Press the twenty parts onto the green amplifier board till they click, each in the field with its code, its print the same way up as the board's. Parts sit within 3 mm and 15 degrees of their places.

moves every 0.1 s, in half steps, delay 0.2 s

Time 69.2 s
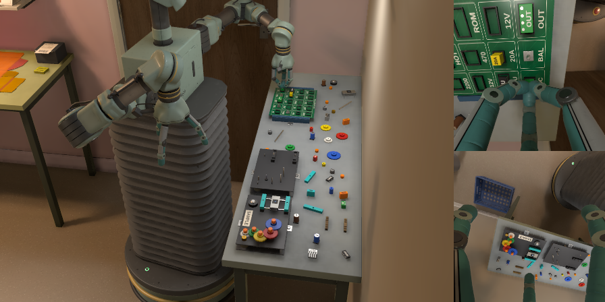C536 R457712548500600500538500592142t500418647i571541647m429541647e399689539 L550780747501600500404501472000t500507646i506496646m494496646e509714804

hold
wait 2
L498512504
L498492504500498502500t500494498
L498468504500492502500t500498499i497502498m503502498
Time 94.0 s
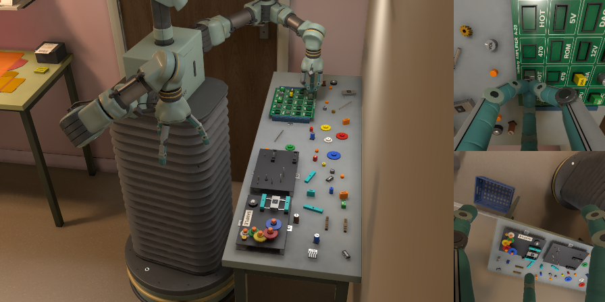C536 R458712548500600500538500592142t500418647i571541647m429541647e398689539 L578777730500600499405500469000t500507648i507496648m492495647e533709785

L498516500t500495497i494504496m504503497
L498520500i493504496m505503497
L500528502t500492496i490506494m508505495
L500530502m509506495
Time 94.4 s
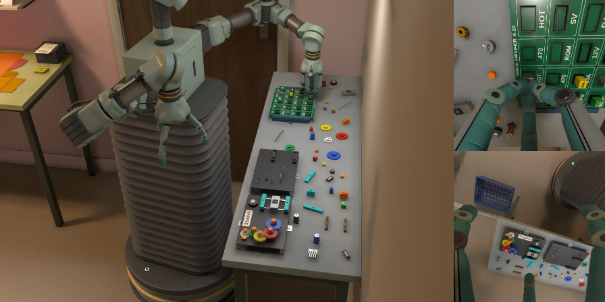C536 R458712548500600500538500592142t500418647i571541647m429541647e398689539 L577778730500600500405500469000t500506648i506496648m493495647e533709784

L500534502500500500500
hold
hold
hold
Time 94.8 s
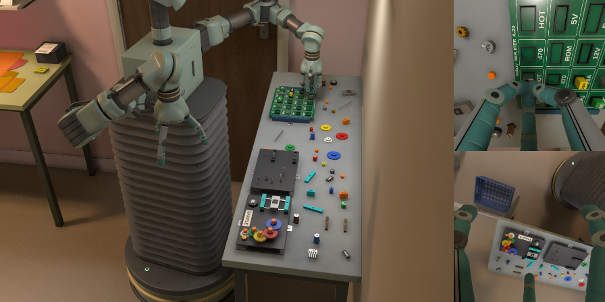C536 R457712548500600500538500593142t500418647i571541647m429541647e398689539 L577778730501600500405501469000t500505647i506495648m493495647e533710784

L502514502
L502492502
L502468502t500498498i495504496m504503497
L504446494t500507499i504499498m496498499
L516440467t500513499i510495499m490495500
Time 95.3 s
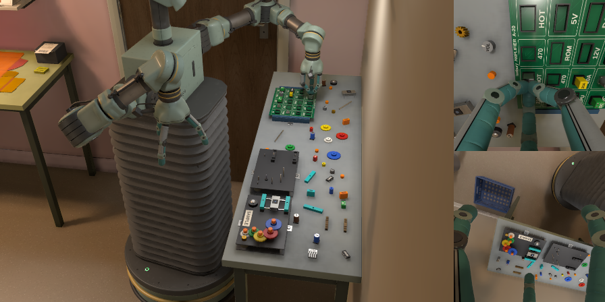C536 R458712548500600500538500592142t500418647i571541647m429541647e398689539 L578778730500600500405500469000t500506647i506496648m493495647e533710784

L532450434t500512500i510494500
L552468403500502500500
L565480386500502500500
L569490380
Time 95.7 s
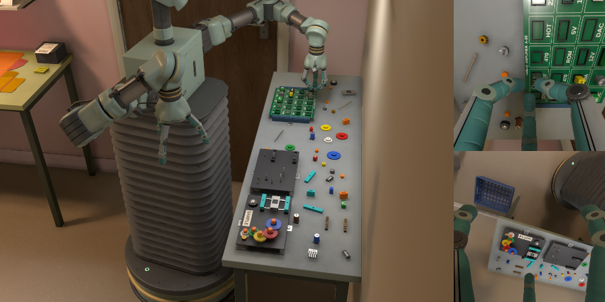C536 R458712548500600500538500592142t500418647i571541647m429541647e398689539 L581770724501600500405500469018t500518646i514492646m485492647e536706781

L569492380i501500500
L565494384
L561496390500502498500
L554502401
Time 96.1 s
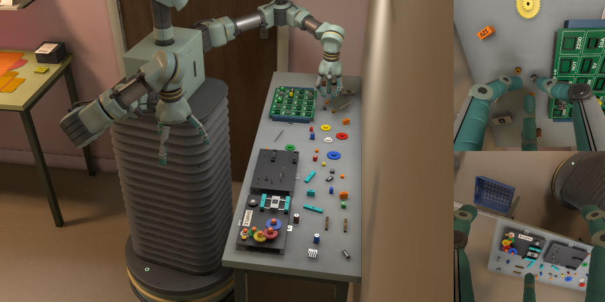C536 R458712548500600500538500592142t500418647i571541647m429541647e398689539 L594768702500600500405500470023t500520647i517490647m483491647e549704757

L547508417
L532522444
L518532471
L504526492
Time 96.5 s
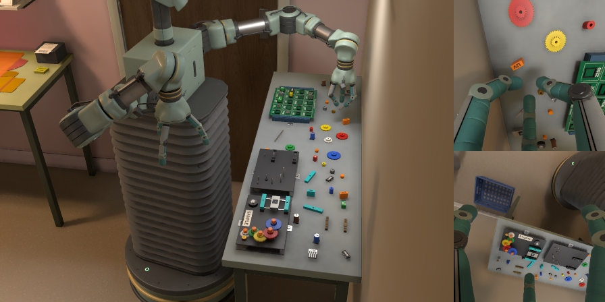C536 R458712548500600500538500592142t500418647i571541647m429541647e398689539 L602769688500600500404500471023t500520647i517490647m483491647e554704742

hold
L498502504
L498500502
hold
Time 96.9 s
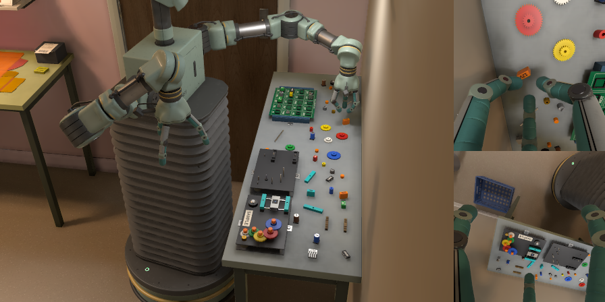C536 R458712548500600500538500592142t500418647i571541647m429541647e398689539 L603773686500600500404500471023t500520647i517490647m483491647e555707737

hold
L502514502498502500500
L504530502
L508546502
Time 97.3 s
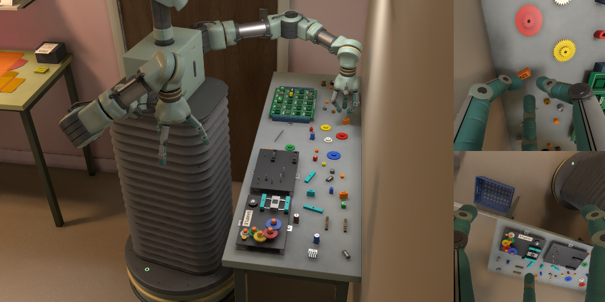C536 R458712548500600500538500592142t500418647i571541647m429541647e398689539 L604774685501600500404501471023t500520647i517490647m483491647e555707737

L508550500500502502500
L506548500
L502540500
L498532502
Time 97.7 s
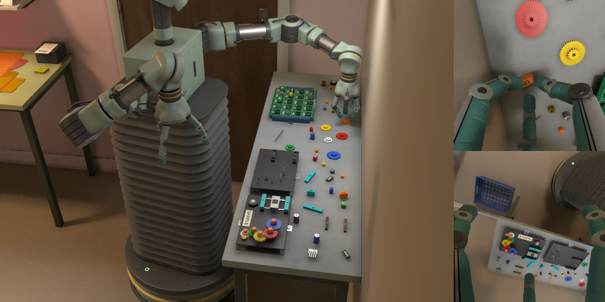C536 R458712548500600500538500592142t500418647i571541647m429541647e398689539 L605782685500600500404500472023t500520647i517490647m483491647e555712735

L498522504
hold
hold
L498500502
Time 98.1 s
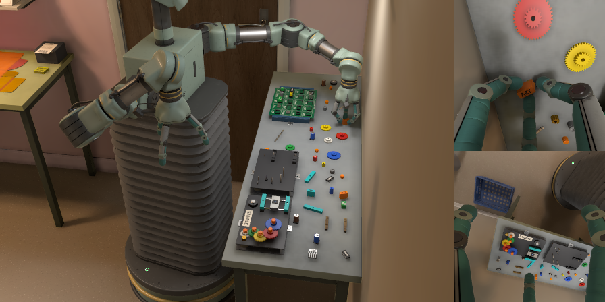C536 R458712548500600500538500592142t500418647i571541647m429541647e398689539 L605786685499600500404499472023t500520647i517490647m483491647e555715734

Lt500495500i496502500m504502500
Li495503500m505503500
Lt500495500
Lt500495500i495503500m505503500
Lt500495500i495503500m505503500
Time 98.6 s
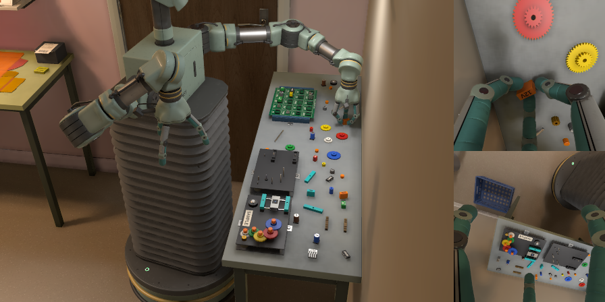C536 R458712548500600500538500592142t500418647i571541647m429541647e398689539 L605787685500600500404499472017t500516647i515492647m486492647e555715734

Lt500498499i496502498m504502498
Lt500495497i492505495m508505495
Lt500495496
L498496502
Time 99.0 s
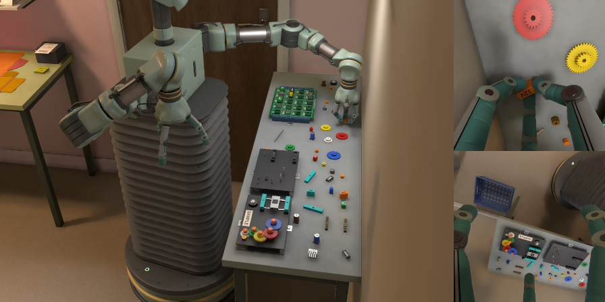C536 R458712548500600500538500592142t500418647i571541647m429541647e398689539 L605787685500600500404499472012t500513648i512493648m488493648e555715734

L498488502i493503496m507503496
L498478502
L498468502
L498462502
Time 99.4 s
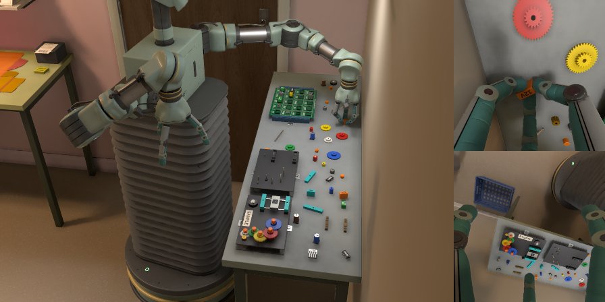C536 R458712548500600500538500592142t500418647i571541647m429541647e398689539 L605786685500600500404499472011t500513646i512494647m489494647e555715734

L498470502
hold
L498492504
hold
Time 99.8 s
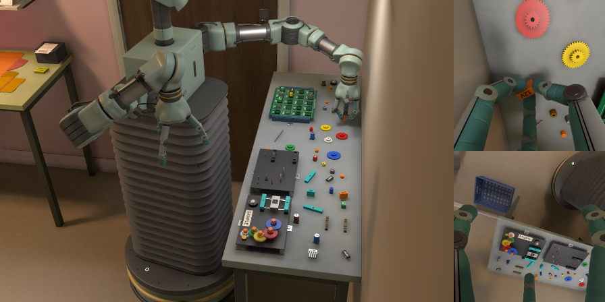C536 R458712548500600500538500592142t500418647i571541647m429541647e398689539 L605782685500600500404500472011t500513646i512494647m488494647e555712734

hold
hold
L492492504500484500500
L484486507500466500500
L475480514500446500500
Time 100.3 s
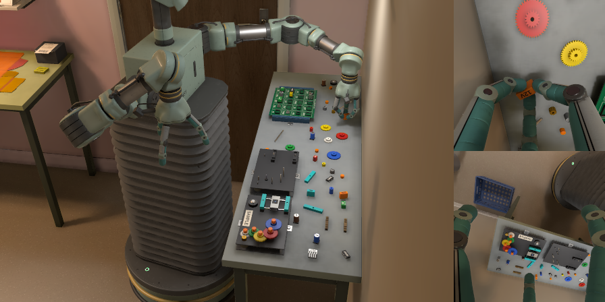C536 R458712548500600500538500592142t500418647i571541647m429541647e398689539 L605781685499600500404499472011t500513646i512494647m488494647e555712735

L468480524498432500500
L466482534498420500500
L465486542500412500500
L467488548500408500500
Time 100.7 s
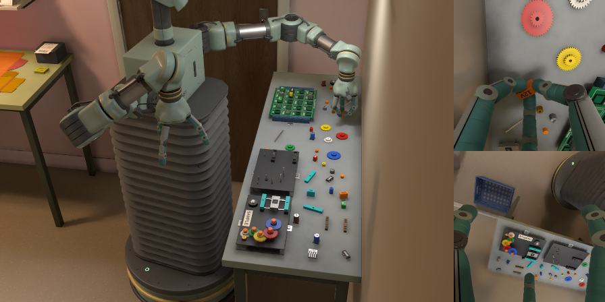C536 R458712548500600500538500592142t500418647i571541647m429541647e398689539 L602779687500600500414500449011t500513646i512494647m489494647e555711739

L471490550500408502500
L471490550500408502500
L471490550500408502500
L471492550500406502500
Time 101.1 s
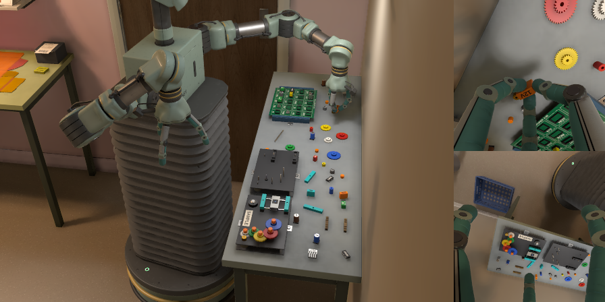C536 R458712548500600500538500592142t500418647i571541647m429541647e398689539 L597777694500600499449500414011t500513646i512494647m488494647e552711749

L471492550500406502500
L471494550500406502500
L471492552500408500500
L473492552500406500500
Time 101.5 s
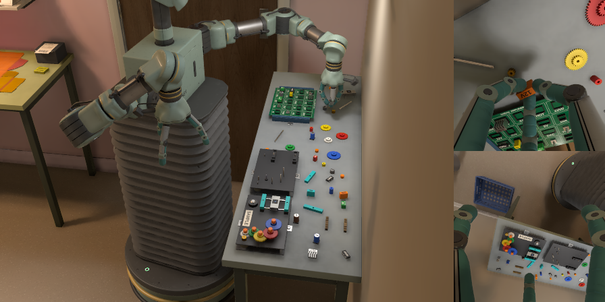C536 R458712548500600500538500592142t500418647i571541647m429541647e398689539 L592776702499600499499499400011t500513646i512494647m488494647e549712758

L473492552500406500500
L473494550500406502500
L471494550500408502500
L473494550500408502500
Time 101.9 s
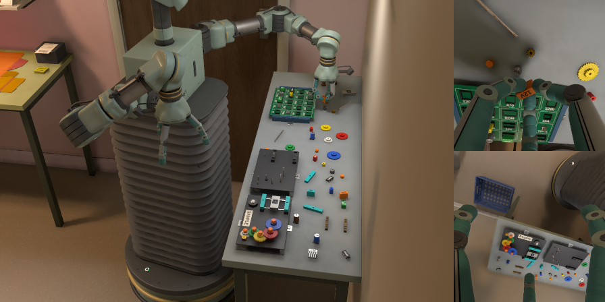C536 R458712548500600500538500592142t500418647i571541647m429541647e398689539 L588775710500600499550499413011t500513646i512494647m488494647e545714767

L473494552500408502500
L473494552500406502500
L473492550500406502500
L471494550500406502500
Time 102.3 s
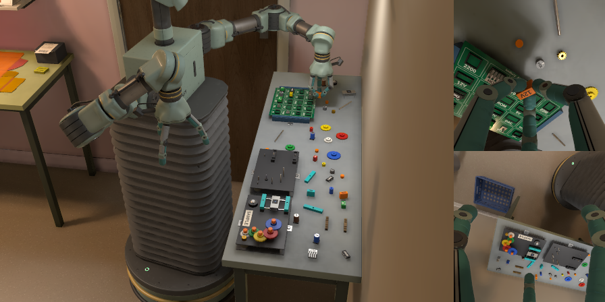C536 R458712548500600500538500592142t500418647i571541647m429541647e398689539 L583774719500600499590500456011t500513646i512494647m488494647e539716777

L473494550500408502500
L471494550500408502500
L473494550500408502500
L473494550500408502500
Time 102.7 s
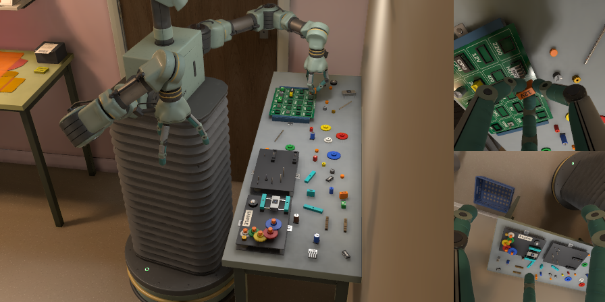C536 R458712548500600500538500592142t500418647i571541647m429541647e398689539 L580774726500600498600500501011t500513646i512494647m488494647e535717782

L473496550500408502500
L473498552500406502500
L473500550500408502500
L473502546502412502500
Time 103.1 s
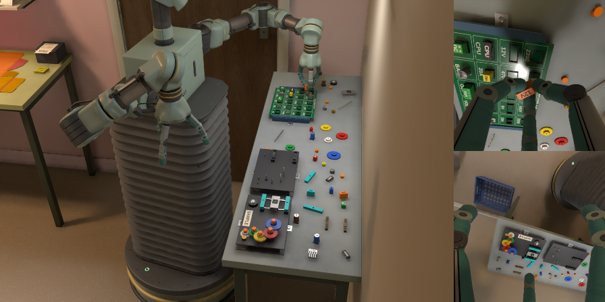C536 R458712548500600500538500592142t500418647i571541647m429541647e398689539 L575773736499600498583502556011t500513646i512494647m488494647e527718790

L477506541500420502500
L484514529500430502500
L491522517500440502500
L496528506500456502500
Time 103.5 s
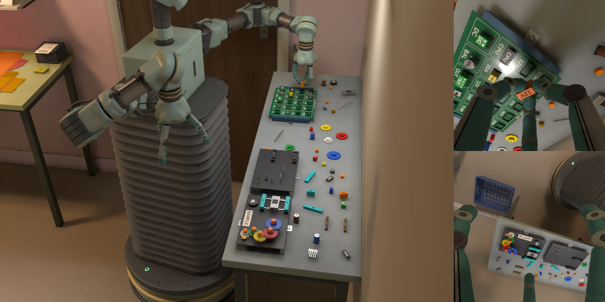C536 R458712548500600500538500592142t500418647i571541647m429541647e398689539 L571774742499600498551502586011t500513646i512494647m488494647e523718794

L496528502500470500500
L498520500500484500500
hold
Lt500496499i492503496m508503496
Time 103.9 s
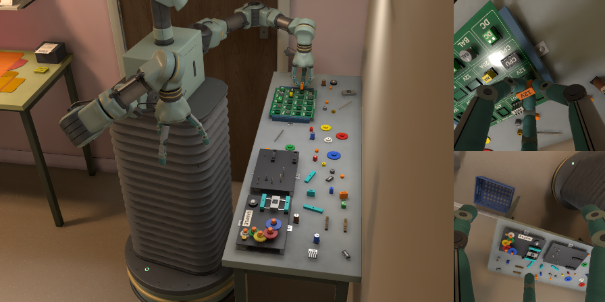C536 R458712548500600500538500592142t500418647i571541647m429541647e398689539 L570778744499600498524502597011t500513646i512494647m488494647e521719796

hold
hold
L498502502500500498500
L496506502
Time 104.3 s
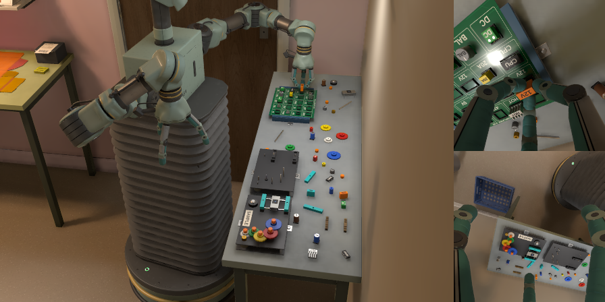C536 R458712548500600500538500592142t500418647i571541647m429541647e398689539 L570779744499600498521502598011t500513646i512493646m489494647e521720796

L496508502
L496508502
L498506500
L498506500
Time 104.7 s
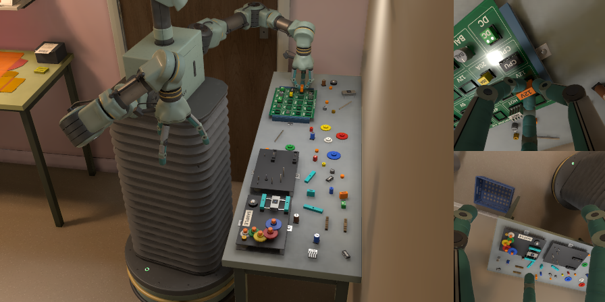C536 R458712548500600500538500592142t500418647i571541647m429541647e398689539 L570780744500600498521502598011t500513647i512493646m489494647e520720796

hold
hold
hold
Lt500497498i494502497m506502497
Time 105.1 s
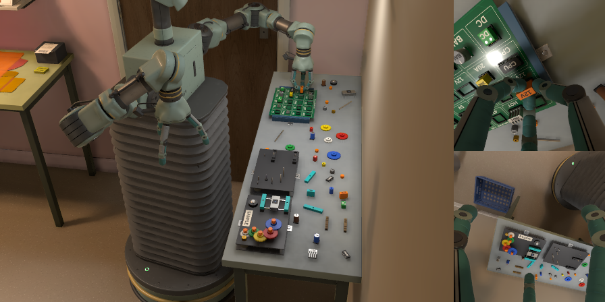C536 R458712548500600500538500592142t500418647i571541647m429541647e398689539 L570782744500600498521502598011t500513647i512493646m489494647e520720796

Lt500499499i498501499m502501499
Lt500501500i501500500m499500500
Lt500502500i502499500m498499500
Lt500504500i503498500m497498500
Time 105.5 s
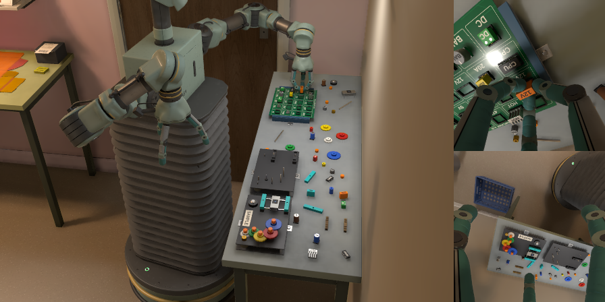C536 R458712548500600500538500592142t500418647i571541647m429541647e398689539 L570782744500600498521502598011t500513646i512493647m488493647e520720796

hold
hold
hold
L498496502
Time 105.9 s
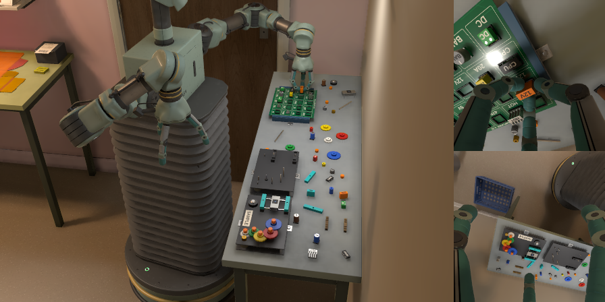C536 R458712548500600500538500592142t500418647i571541647m429541647e398689539 L570782744500600498521502598018t500517646i515492647m485492647e520720796

L498488500
L498478500i499500500m501500500
L498470500t500497499i495503498m505503498
L500470500t500497500i497502500m503502500
L498474500t500496500i496503500m504503500
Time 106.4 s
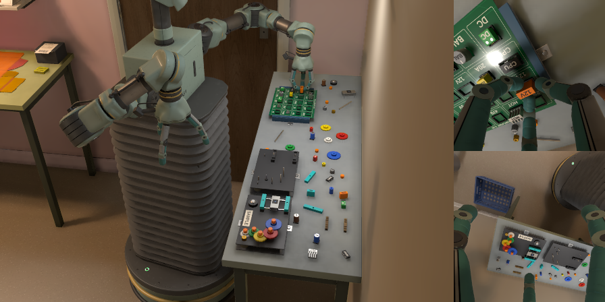C536 R458712548500600500538500592142t500418647i571541647m429541647e398689539 L570781744500600498521502598019t500518646i515491647m485491647e520720796

L498482498t500497501i497502501m503502501
L498488496502500500500t500496500i496502500m504502500
L498494494t500496500i495502500m505502500
L496498494504500498500t500495500i495503500m505503500
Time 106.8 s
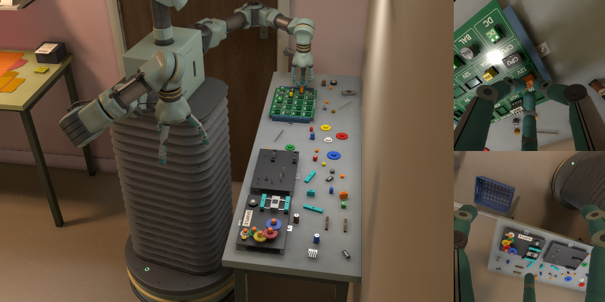C536 R458712548500600500538500592142t500418647i571541647m429541647e398689539 L570777744500600498521502598010t500514646i511494647m489494647e521719796

L496502494t500496500i496503500m505503500
L496506496t500496500i496503499
L498510498t500498500i498501499m503501499
L498514500t500496498i493503496m507504496
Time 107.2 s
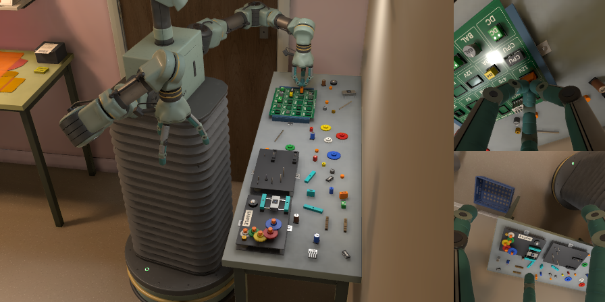C536 R458712548500600500538500592142t500418647i571541647m429541647e398689539 L570776743501600500521500598001t500509647i507496647m493496648e521719795

L498516500t500495498
L498522502i493504497
L498528502t500494497i491505495m509505495
L498534502
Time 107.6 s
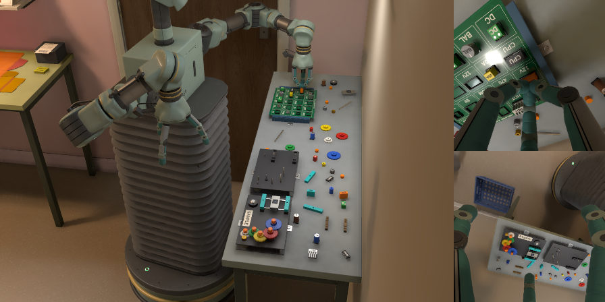C536 R458712548500600500538500592142t500418647i571541647m429541647e398689539 L570778743501600500521500598000t500508647i506497647m494497647e522720795

L498538504
hold
hold
hold
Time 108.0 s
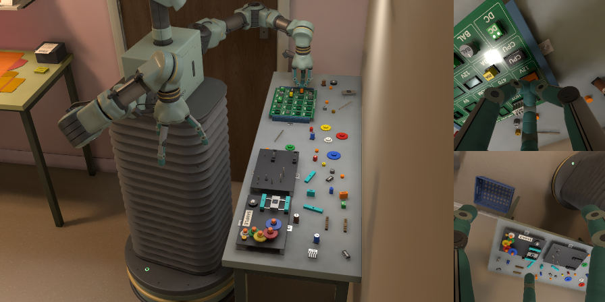C536 R457712548500600500538500592142t500418647i571541647m429541647e398689539 L570778743502600500520500598000t500508646i506498646m494498647e522720795

L496516504
L496494504i491504496
L496472504t500498499i496501498m504501498
L502454506t500506499i505496499m495496499
